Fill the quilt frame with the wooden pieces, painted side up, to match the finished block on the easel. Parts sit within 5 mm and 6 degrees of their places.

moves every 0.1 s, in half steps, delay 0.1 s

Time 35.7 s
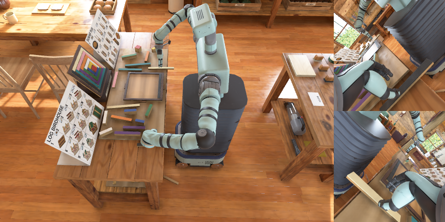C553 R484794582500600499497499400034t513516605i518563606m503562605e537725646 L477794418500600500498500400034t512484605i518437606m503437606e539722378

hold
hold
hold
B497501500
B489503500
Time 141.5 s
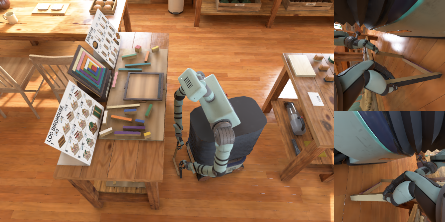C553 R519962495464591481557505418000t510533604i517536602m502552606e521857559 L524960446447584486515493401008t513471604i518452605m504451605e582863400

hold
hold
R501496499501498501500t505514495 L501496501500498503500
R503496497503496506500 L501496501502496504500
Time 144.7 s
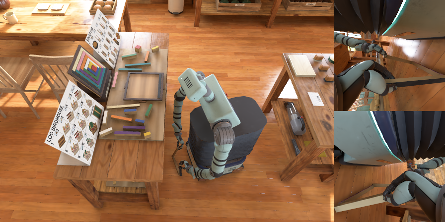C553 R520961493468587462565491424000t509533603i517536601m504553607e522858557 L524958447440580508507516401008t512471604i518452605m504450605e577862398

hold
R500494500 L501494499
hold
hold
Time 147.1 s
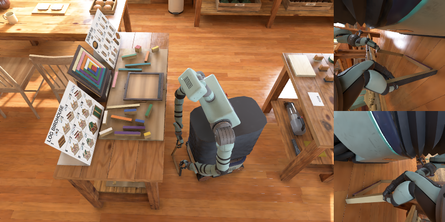C553 R518962499461589476559504420000t509532604i517536601m504552606e523857561 L524960446444581485520496402007t516471605i518451605m504452604e587863403

R491500522480508495500t507515495m500486493 L501496499500510500500t500477490
R494500519483508495500t507514495 L501496499501512499500
R497500506490504499500 L501496499501512499500
R503502497 L503498497501510499500
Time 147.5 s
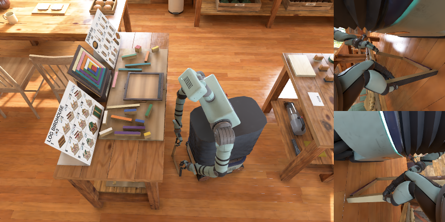C553 R516963503462586466555491417000t510532604i517536601m504552606e527858562 L525959446443582490512497401007t515471605i518451605m504452604e583862400

R503500497500500500500
L501496499500502500500
L500496500
Lt499477490
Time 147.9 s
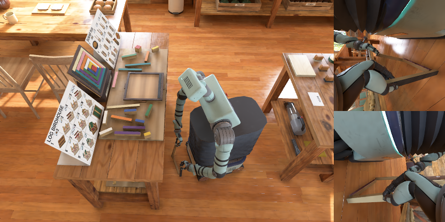C553 R516963502462586466555491417000t510532604i517536601m504552606e528859561 L525959445443582492509497400007t515471605i518451605m504452604e581862397

R500498500
R500502500 L496496502501500496500
R500504500 L489496503501498493500
R500504500 L487498502501498493500
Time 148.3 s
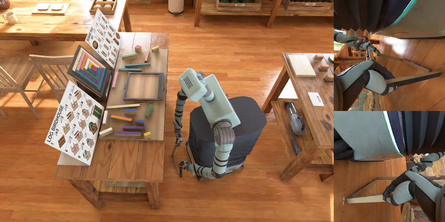C553 R516964502462586466555491417000t510532604i517536601m504552606e528859560 L524959445445583493509497400007t513471604i518451605m504451605e580861397

R501504501t507515495 L485496502503498494500
Rt508517493i500497498m500486493 L487496502504498493500
Rt508520492i500495498m500485493 L487498502504496493500
Rt508521491i500495497 L493500502510488498500
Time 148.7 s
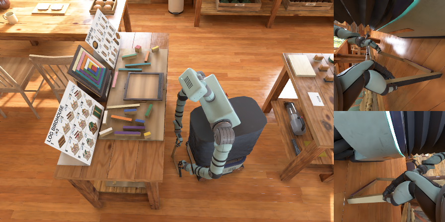C553 R517964502462586465555491417000t510532604i517536601m503551606e529860559 L521959446450586493511499401007t513471604i518451605m504451605e575861396

L501498501516480501500
Rt507519492 L504498498516486504500
L504498498514496505500
L500498497514500505500
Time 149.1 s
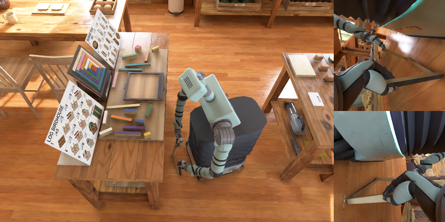C553 R517965502462586466555491417000t510533604i517536602m502551606e529860559 L521960446449586498520509403007t512471604i518451605m504450605e576862398

L500498497514500505500
L501496499514500505500
L501496499514502505500t504478490m500510495
L501498499514502505500
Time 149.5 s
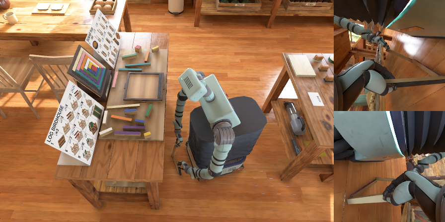C553 R517964502462586466555491417000t510533604i517536601m502551606e529860559 L521960446447584507520521404008t511470604i518452605m504449605e574862399

L501498499513500504500
L501496499509500502500
Rt506519492i500494497m502485492
Lt506478491
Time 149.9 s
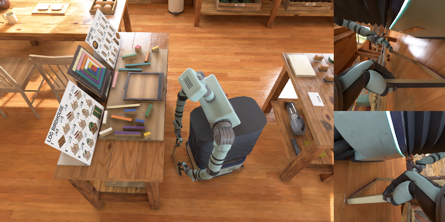C553 R517964502462586466555491417000t510533604i517536601m502551606e529860559 L521960446445582514518529406008t510470604i518452605m504449605e572863402

hold
hold
L500494500
L500490500
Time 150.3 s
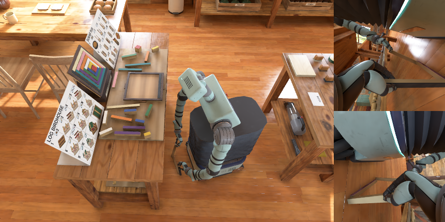C553 R517965502462586466555491417000t509533604i516536601m501551605e529860559 L521960446445582514518529406008t511470604i518452605m504449605e572863402

L501486501
L503482500t507478491m500511494
L500476500
L500472500
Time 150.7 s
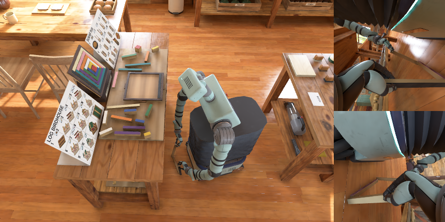C553 R517965502462586466555491417000t509533604i516536601m501551605e529860559 L521957446445582514519528406008t511471604i518452605m504449605e574862399

L500474503
L500476503
L500484500
hold
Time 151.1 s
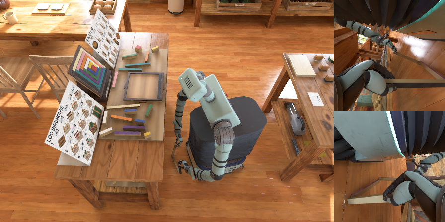C553 R517965502462586466555491417000t509533604i516536601m501551605e529860559 L521952446445582514519528406008t511471604i518452605m504449605e577860393

hold
L499488501
L500478503t508478491
L500468506
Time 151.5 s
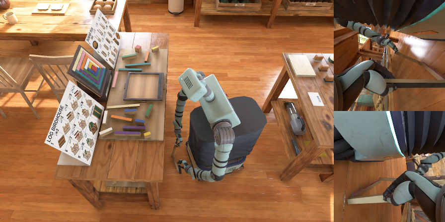C553 R517965502462586466555491417000t509533604i516536601m501551605e529860559 L521951446445582514518528406008t511471604i518452605m504449605e578860392

L499460510
L498456511
L496452513500500500500
L495452517
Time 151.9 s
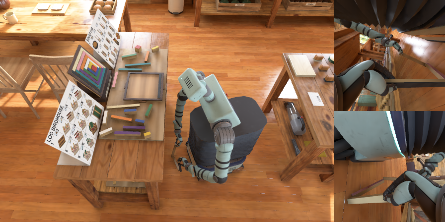C553 R517965502462586466555491417000t509533604i516536601m501551605e529860559 L520942448445582514519528406008t512471604i518452605m504449605e581857387

L495456520500500500500
L494458524497500500500
Rt506519492m503484492 L493460526
L491464524500500500500
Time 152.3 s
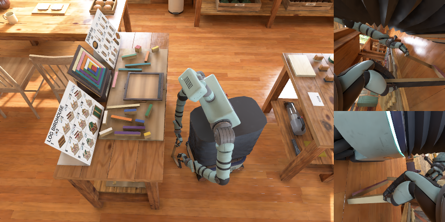C553 R517965502462586466555491417000t509533604i516536601m501551605e529860559 L519933453446583512519526405008t513471604i518452605m504449605e583855383

L494470522500500500500
L495476517499500499500m500506497
L495482514497500500500t502476490m500505498
L498490509
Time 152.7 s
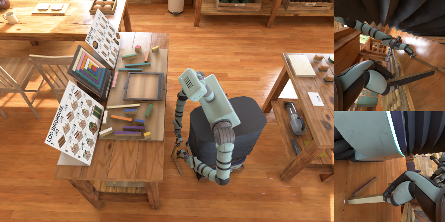C553 R517965502462586466555491417000t508532604i516535601m505551606e529860559 L518928457446584511519524405007t517471604i518451605m504453603e583855383

Lt500477490
hold
hold
R500492500t508520492 L505508494496502499500
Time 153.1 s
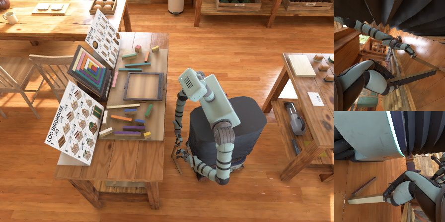C553 R517965502462586466555491417000t508532604i516535601m505551606e529860559 L518927458446583510519524405007t516471604i518451605m503452604e583855384

R500486500 L511520485490504496500
R501488499500498500500t507514496i501500500m499487494 L517532475483506495500
R503494497501496501500 L523542469478508494500t499477490
R503496497503494500500t507515495 L524546468477508495500
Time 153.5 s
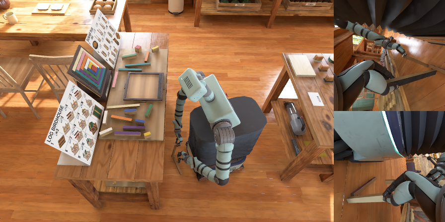C553 R517963502462586465556491417000t509531604i516535601m504551606e528859561 L520933453448586504516514402007t516471604i518451605m503452604e582855383

R503496497503494500500 L525546466477508495500
R503496497503494500500 L523546469478508494500
R503498497503494500500 L521546474478508494500
R501498499500496500500 L513544482484504496500
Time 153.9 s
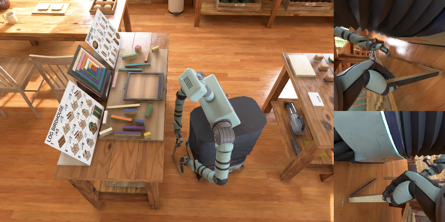C553 R517963501464587466559493420000t510532604i517536602m503551606e526858561 L525944446451587493510497401007t515471604i518451605m503452604e580855383

L507540493493502499500
L503538500
L503536503499500499500
L500528503
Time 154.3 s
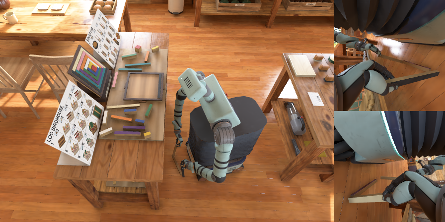C553 R517963501465587465560493420000t510532604i517536602m503551606e525858560 L527954444452587489508492401007t515471604i518451605m503452604e579858388

L500520503
Lt499477490i499516493
hold
hold
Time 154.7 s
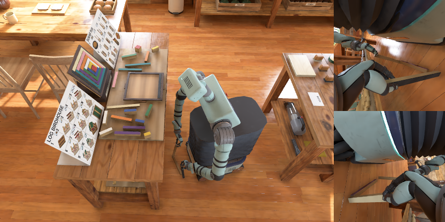C553 R517963501465587465560493420000t510532604i517536602m503551606e525858560 L527958445452587489508491401007t514471604i520451605m503451604e577860392

R501500501 L496498507503494500500
R501504501 L492500515503488500500
R501504499 L492500517503486500500t504477490i495513494m501510496
R500502500 L492500517504486501500
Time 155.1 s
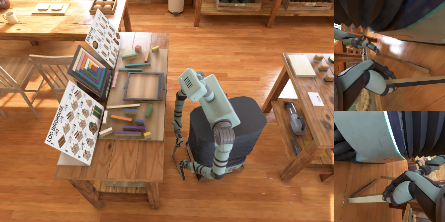C553 R517964501465587465560493420000t510532604i517536602m503551606e526859559 L525958447453587487514493401007t511471604i522453604m503449605e578861395

R500500500i500498499 L494500516504482504500
R500500500t505517493i500496498m501486493 L501500511504478504500
Rt505520492i500495497m501485493 L502498504510486504500t506477490m499509496
Rt505520491i499494496 L501496499514496505500
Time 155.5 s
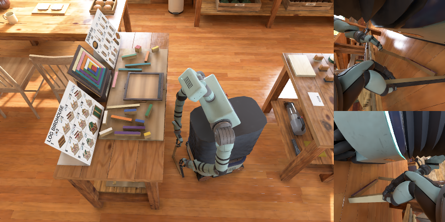C553 R517964501464587465560493421000t510532604i518536602m504551606e526859558 L525959450454587485527498404007t511471604i519453605m505450605e584863403

Ri498495497m500485492 L498496496516500506500
Ri498497498 L498498496517500508500
L500498497517500508500
L500498497516502506500
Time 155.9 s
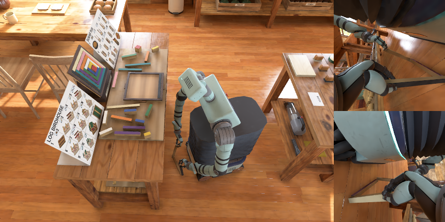C553 R517964501464587465560493421000t511533604i519535601m504552606e526859558 L524959449450586496528511405008t511471604i519452605m503450605e584863402

L499496499514502505500
L499496499512500505500
L500494500e489500498
L499492504500500500500t508477491i497515493m501511495
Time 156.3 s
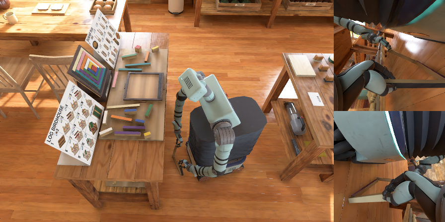C553 R517964501464587465560493421000t511533604i518536601m504552606e526859558 L524959449447584504527521406008t510471604i519452605m503449605e581863402

L496490510496502499500
L495486514494502497500
L494482516493500496500i502513494m501510495
L494482519490500496500
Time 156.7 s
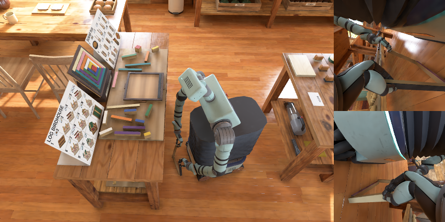C553 R517964501464587465560493421000t511533604i518536601m504552606e526859558 L523957451448585501526517405008t511472604i513452605m503450605e581863401

L492480520490502496500
L491478522490502496500
L491482522490502496500
L494486519493500496500
